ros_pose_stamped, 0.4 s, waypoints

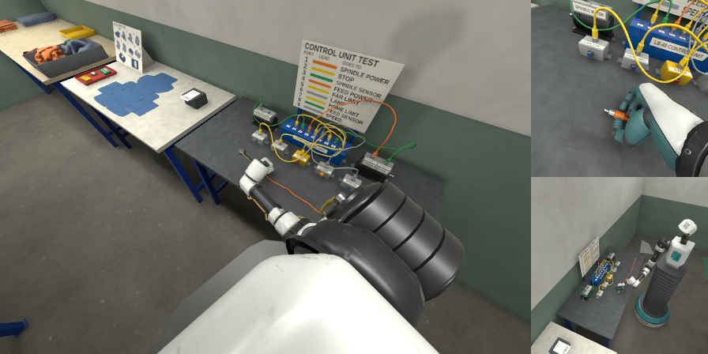R 496 -367 4, 39 11 -92, 18 -98 -5, 7, tips 18 31 105, 18 63 106, 7 43 73, -10 40 65, -21 39 58. Base. Head -39 55. Camera 48 -49 730, 44 -36 -82, -63 -77 0
pose: {position: {x: 0.4956, y: -0.3671, z: 0.0041}, orientation: {x: -0.975, y: -0.082, z: -0.201, w: 0.041}}
gripper: {position: 0.0072}
thumb: {thumb_x: 0.0177, thumb_y: 0.0312, thumb_z: 0.1052}
index: {index_x: 0.0179, index_y: 0.0635, index_z: 0.1061}
middle: {middle_x: 0.0066, middle_y: 0.0433, middle_z: 0.0729}
ring: {ring_x: -0.0097, ring_y: 0.0404, ring_z: 0.0647}
little: {little_x: -0.0215, little_y: 0.0393, little_z: 0.0584}
base: {forward: 0.0000, left: 0.0000, turn_left: 0.000}
head: {pan: -0.686, tilt: 0.959}

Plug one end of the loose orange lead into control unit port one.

pose: {position: {x: 0.4955, y: -0.3672, z: -0.0050}, orientation: {x: -0.975, y: -0.083, z: -0.202, w: 0.041}}
gripper: {position: 0.0107}
thumb: {thumb_x: 0.0177, thumb_y: 0.0284, thumb_z: 0.1067}
index: {index_x: 0.0181, index_y: 0.0651, index_z: 0.1077}
middle: {middle_x: 0.0066, middle_y: 0.0432, middle_z: 0.0747}
ring: {ring_x: -0.0097, ring_y: 0.0404, ring_z: 0.0665}
little: {little_x: -0.0215, little_y: 0.0393, little_z: 0.0592}
